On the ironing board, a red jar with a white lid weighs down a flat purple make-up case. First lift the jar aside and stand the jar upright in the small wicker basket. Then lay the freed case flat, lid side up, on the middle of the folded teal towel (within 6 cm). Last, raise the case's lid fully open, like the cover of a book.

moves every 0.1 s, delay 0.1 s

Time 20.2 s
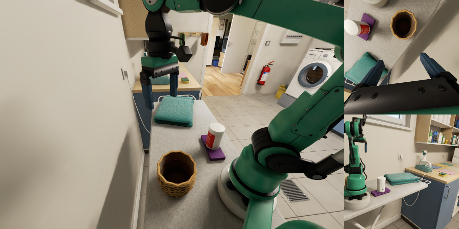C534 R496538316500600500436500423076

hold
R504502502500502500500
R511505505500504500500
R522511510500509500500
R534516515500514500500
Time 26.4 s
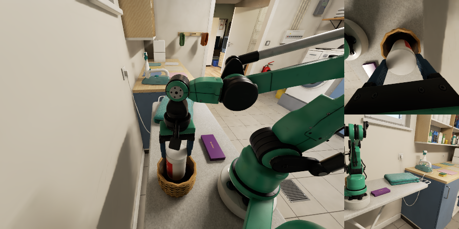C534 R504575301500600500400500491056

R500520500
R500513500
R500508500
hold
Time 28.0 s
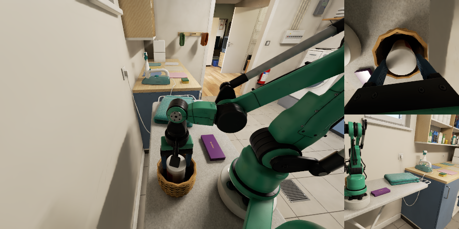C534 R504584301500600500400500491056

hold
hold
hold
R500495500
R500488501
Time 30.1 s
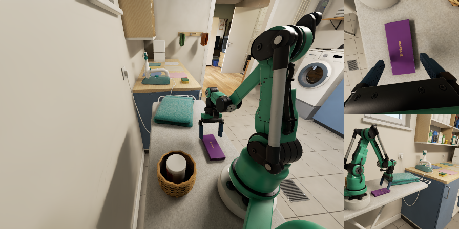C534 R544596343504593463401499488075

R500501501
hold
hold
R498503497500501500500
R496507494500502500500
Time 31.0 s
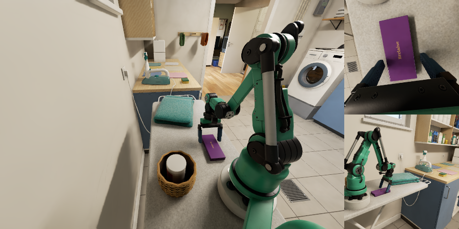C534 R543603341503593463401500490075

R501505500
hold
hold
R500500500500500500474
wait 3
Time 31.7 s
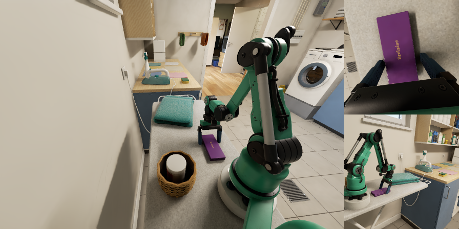C534 R543604341503593463401500490075

hold
hold
hold
hold
R499493501500503500500
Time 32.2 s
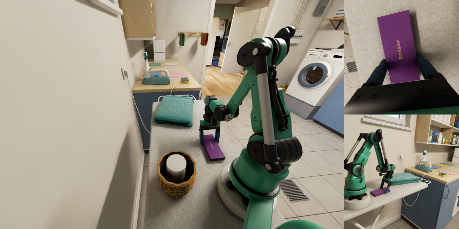C534 R543604341503593463401500490059

R498484503500506500500
R495474509500515500500
R492468514500525500500
R489467519500530500500
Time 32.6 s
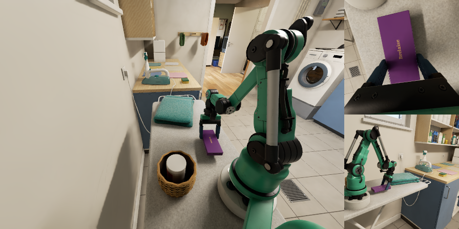C534 R541594344496593463401500511059

R488472523500531500500
R486480528500532500500
R484487531500532500500
R483494536500532500500
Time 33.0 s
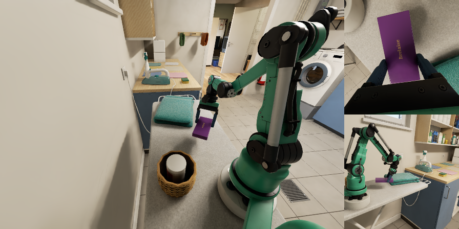C534 R535585355480593468415500553059

R482500540500531501500
R482502541500531501500
R482502540501531500500
R482502541501531500500
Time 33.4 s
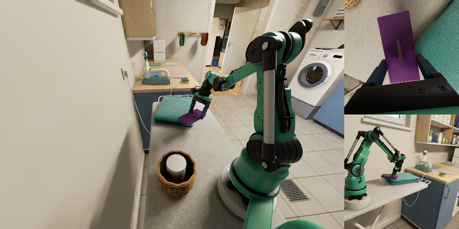C534 R528585372468593480447500585059

R482502541500531500500
R482502541500532500500
R482503541501532500500
R483503541501531500500
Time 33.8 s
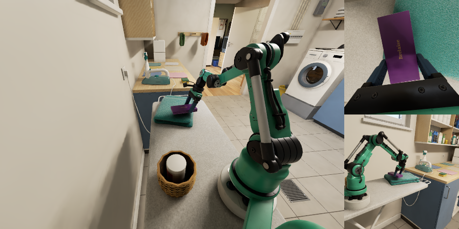C534 R521586389463593496489500599059

R483502542501531500500
R484503541501531500500
R486505536501529500500
R490511527500521500500
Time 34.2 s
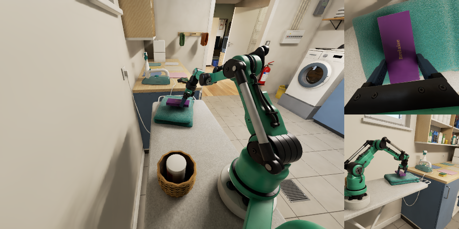C534 R515587406465593512533500594059

R494516515500510500500
R497515506
R499510501
hold
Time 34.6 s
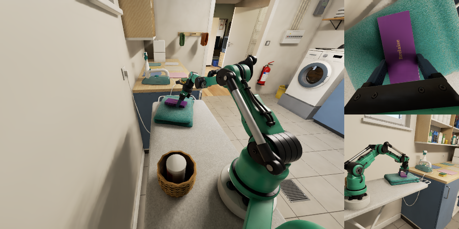C534 R513592409466593515541500591059

hold
hold
R500501500500500500510
hold
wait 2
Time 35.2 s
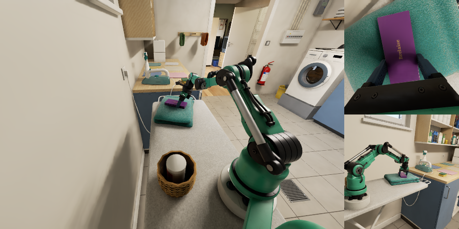C534 R513593409466593515541500591059

hold
hold
R500498500
R500495500
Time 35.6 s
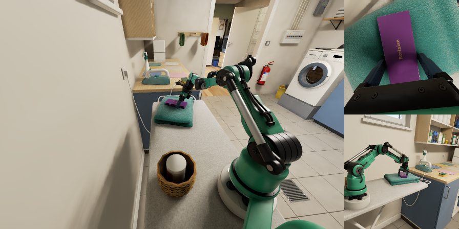C534 R513593409466593515541500591069

R500493500
R500492500
R500494500
hold
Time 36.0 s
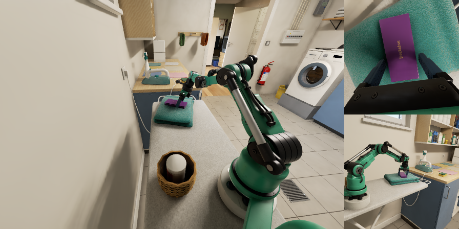C534 R513590409466593515541500591069

hold
R500500500500500500486
hold
hold
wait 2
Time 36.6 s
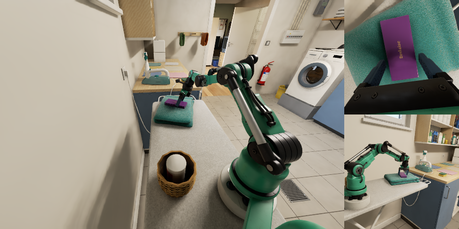C534 R513590409466593515541500591059

R500500500500500500494
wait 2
R500499500504500499500
R500497500508500497500
R499495499513500494500
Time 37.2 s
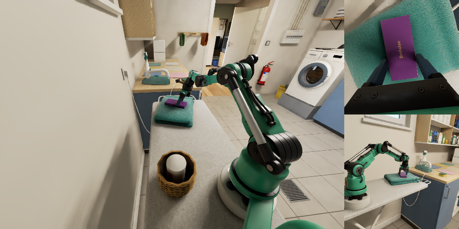C534 R513589409467593519541496591059

R499494499516500493500
R499494498517500493500
R499494498518500492500
R499495498518500492500
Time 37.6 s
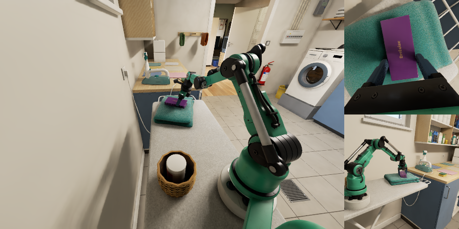C534 R513587409477589539540472587059

R499496498518500492500
R499496497518500492500
R498496497518500492500
R498496496517500492500
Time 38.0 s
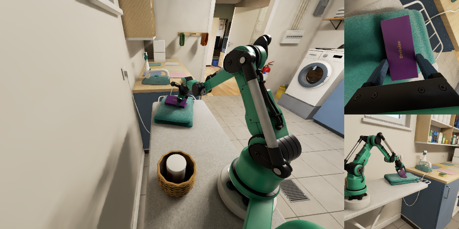C534 R512585408487578561535446577059

R498496496518500492500
R498497496518500492500
R498498496517500493500
R499498497514500494500
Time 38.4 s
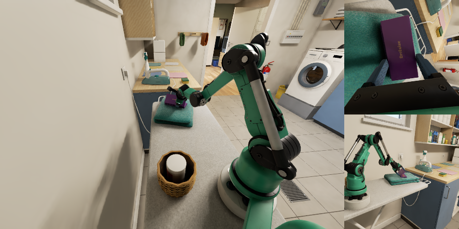C534 R511584406495561579527424560059

R499499498510500495510
R499500499506500497507
hold
hold
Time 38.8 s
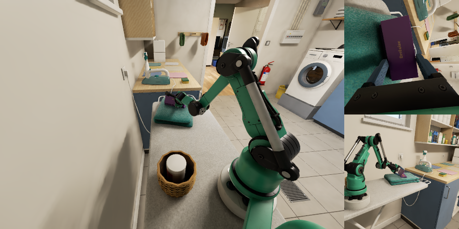C534 R511584405498550587522416549063

R501500500499500501500
R500499499494500503500
R500498499488500505500
R500497500481500508500
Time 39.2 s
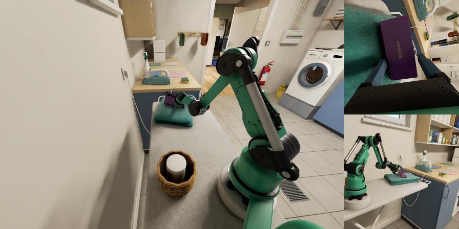C534 R511583405496555584525419554066

R500496500477500510497
R500496501474500512500
R501497501473500512500
R501498502473500512500
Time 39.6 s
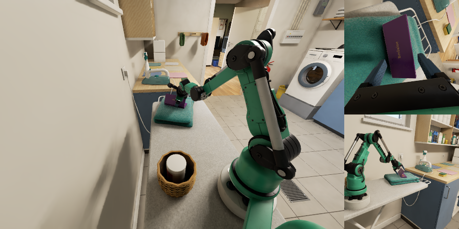C534 R511582405487578561535446577063

R500499501474500512489
R500501500473500512500
R500502499473500512494
R499502499473500512500
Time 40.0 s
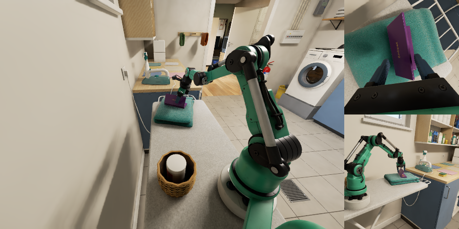C534 R511582406472592528541485590046

R499503498474500512496
R499503498479500510500
R500503498485500507464
R500502499492500504500
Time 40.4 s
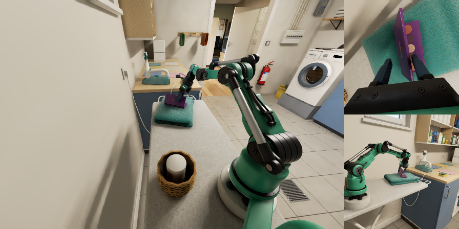C534 R511583405457590497540522589031

hold
hold
R500501500500500500500
R499500500500500500497
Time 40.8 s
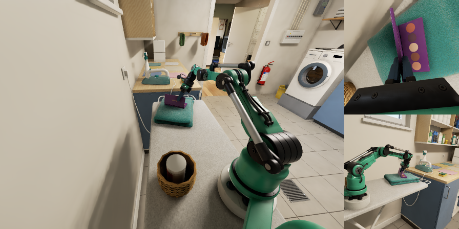C534 R511583405455589493540527588005

hold
hold
R500500500500500500505
R500500500501500499500
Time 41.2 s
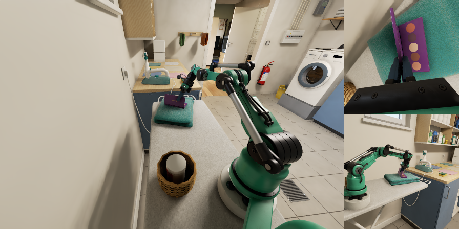C534 R511583405455589492540528588005

R500497499504500498500
R499495498507500496500
R499496497512500495500
R498498496516500493500
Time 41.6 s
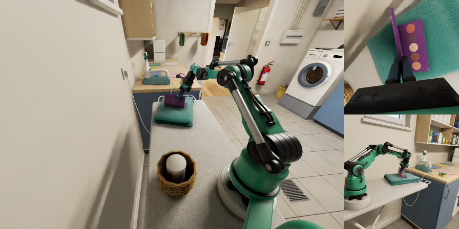C534 R511582404459591501541517590005

R498499495518500492500
R498500495518500492500
R498500495518500492500
R497501495518500492500
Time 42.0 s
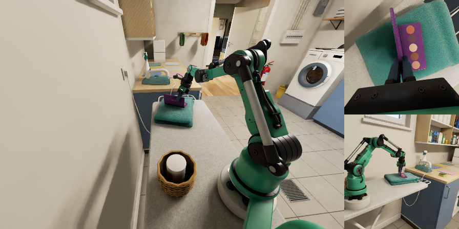C534 R510582402470592526541488590005

R498501495517500492500
R498502495517500492500
R498502495518500492500
R498502495518500492500
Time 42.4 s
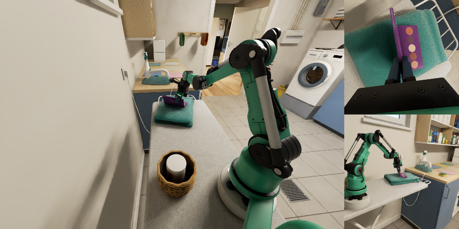C534 R509582400481585549538461584005

R498503496514500494500
R498504498510500496500
R499502499506500498500
hold
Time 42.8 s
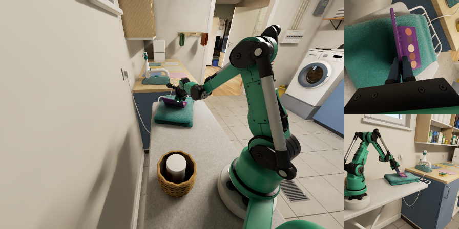C534 R508584399486578561535446576005

hold
hold
R501501500500500500517
hold
R500500500
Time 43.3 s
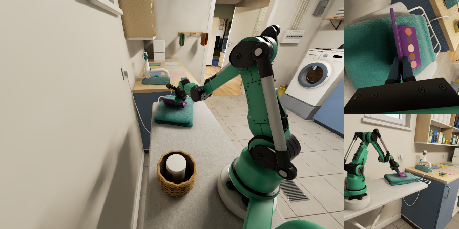C534 R508584399486577562535445576005

hold
hold
hold
R500498499
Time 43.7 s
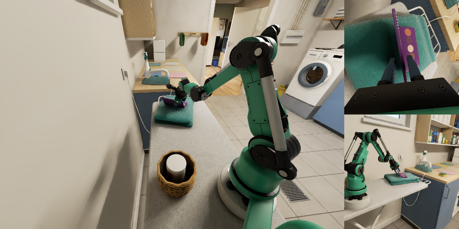C534 R508584399486577562535445576022

R501494495
R503486490
R504476484
R504467483500500500540
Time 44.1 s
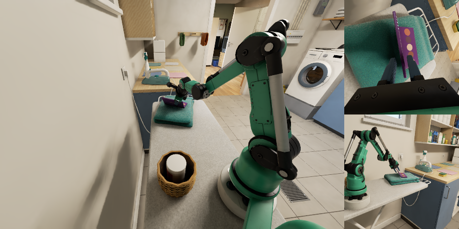C534 R509578395486577562535445576022

R502463489500500500540
R501466495500500499540
R500476498500500500540
R500487499500500500540
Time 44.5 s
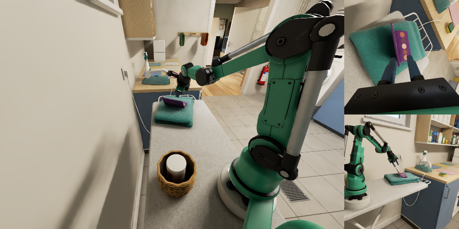C534 R510565391487578562535445576044

R500495500500500500532
hold
hold
hold
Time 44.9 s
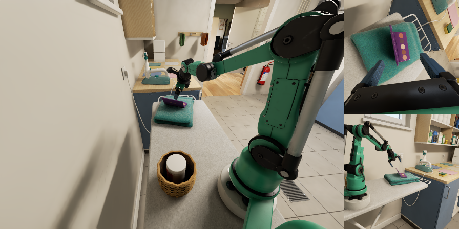C534 R510563391487578562535446576076

hold
hold
hold
hold
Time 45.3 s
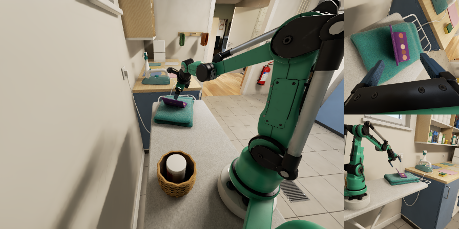C534 R510563391487578562535445576076

hold
hold
hold
hold
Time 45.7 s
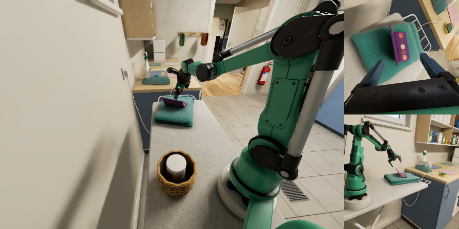C534 R510563391487578562535445576076

done
